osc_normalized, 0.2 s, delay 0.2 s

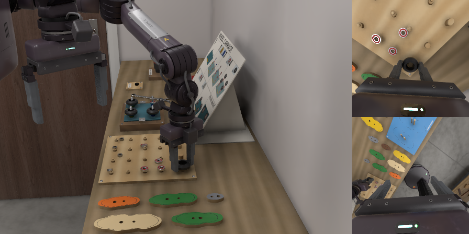R 374 -263 312, 0 0 -100, -74 -68 0, 110. L 553 49 22, 0 1 -100, 75 66 0, 43. Base. Camera 589 -913 571, -5 92 -39, 100 4 -2

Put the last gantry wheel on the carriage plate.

[0.000, 0.000, 0.000, 0.000, 0.000, 0.000, -1.00, -0.054, 0.178, 0.177, 0.000, 0.000, 0.000, 0.33, 0.000, 0.000, 0.000]
